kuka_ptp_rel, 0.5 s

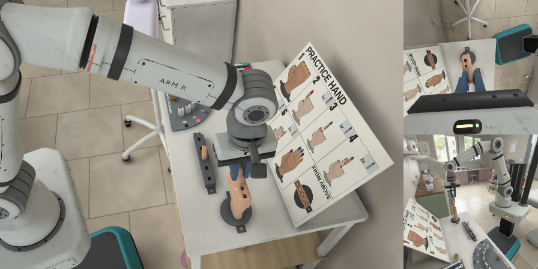R joints 24 17 99 0 64 -99, 523 -203 231, 1 0 -100, -97 25 -1, 14. Torso joints 439. Camera 286 -492 817, 28 56 -78, 90 -44 1

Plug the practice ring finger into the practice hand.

PTP_REL {A1 -0.94, A2 2.25, A3 -2.64, A4 0.00, A5 0.42, A6 0.94}
GRIP(0.2)
